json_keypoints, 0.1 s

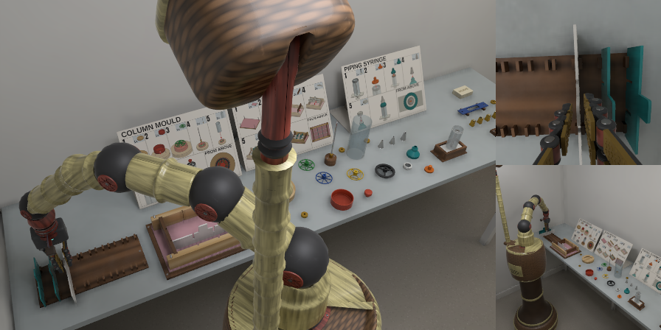R 736 244 82, 0 0 -100, 42 91 -1, 16. Base. Camera -242 515 1317, 46 -55 -69, -77 -64 0
{"arm": {"points": [736.4, 244.7, 201.6, 728.5, 227.9, 81.7, 743.6, 260.5, 81.5]}, "base": [0.0, 0.0, 0.000]}

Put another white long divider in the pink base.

{"arm": {"points": [735.1, 244.2, 203.3, 727.7, 227.5, 83.3, 742.8, 260.2, 83.2]}}
